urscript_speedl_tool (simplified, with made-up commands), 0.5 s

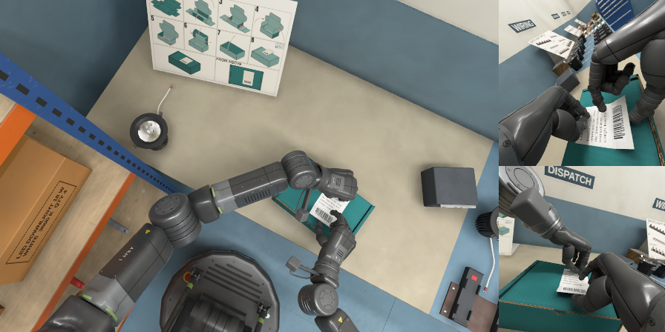R 220 895 61, -4 77 63, 71 -43 56, 19, tips 14 20 125, 15 66 125, 7 43 74, -10 40 66, -22 39 59. L 261 912 125, 22 98 -3, -96 22 15, 0, tips 14 -44 119, 23 -51 126, 3 -46 123, -12 -51 121, -28 -53 109. Base. Camera 1762, 1 97 22, 100 -1 0

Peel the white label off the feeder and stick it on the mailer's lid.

right: speedl(in_tool([-0.002, -0.001, -0.004, -0.17, -0.17, -0.67]), a=5)
right: rq_move(219)
right: set_thumb([-0.004, 0.019, -0.001])
right: set_index([0.000, 0.001, 0.000])
right: set_middle([0.000, 0.000, 0.000])
right: set_ring([0.000, 0.000, 0.002])
right: set_little([0.000, 0.000, 0.000])
left: speedl(in_tool([0.001, 0.000, 0.000, 0.00, 0.00, 0.00]), a=5)
left: rq_move(255)
left: set_thumb([0.000, 0.000, 0.000])
left: set_index([0.000, 0.002, 0.000])
left: set_middle([0.000, 0.000, 0.000])
left: set_ring([0.000, 0.000, 0.000])
left: set_little([0.000, 0.000, 0.000])
set_base([0.000, 0.000, 0.000])
